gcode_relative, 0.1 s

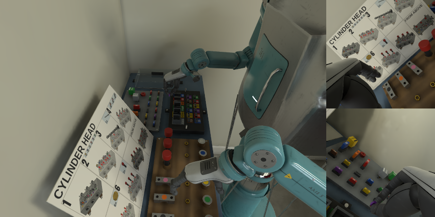R 406 -254 75, 10 -1 -100, 99 -10 10, 0, tips 15 40 124, 16 55 125, 6 45 63. L 306 274 147, -2 0 -100, -100 0 2, 96, tips 15 12 123, 21 -106 124, 4 -106 125. Base. Camera 374 547 647, 6 -76 -64, -100 -8 0

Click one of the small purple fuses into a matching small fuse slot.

T1 G91 G1 X-20.5 Y-11.3 Z0.2 A0.0 B0.0 C0.0 S0.3
